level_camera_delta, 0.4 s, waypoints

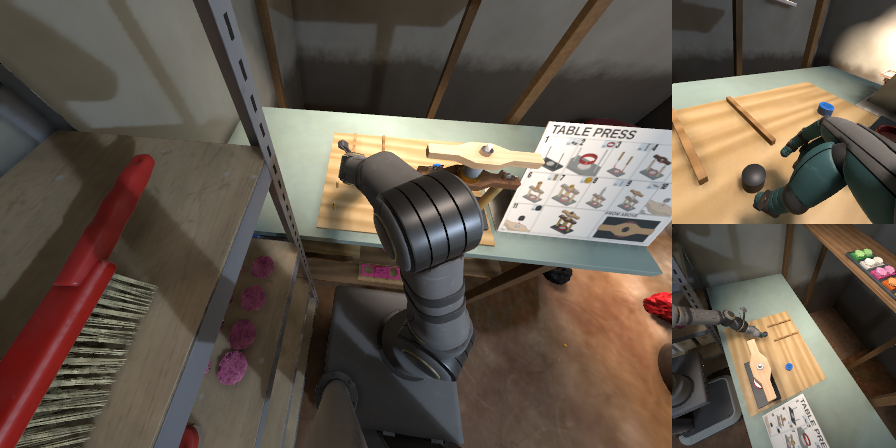R 104 530 518, -18 83 52, 95 0 32, 30, tips 12 10 105, 12 69 105, 6 37 62. Base. Camera 1393, 0 86 51, 100 0 0

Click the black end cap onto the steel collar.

R498539529500499500499t499500500i500501500m500500499 B500500500
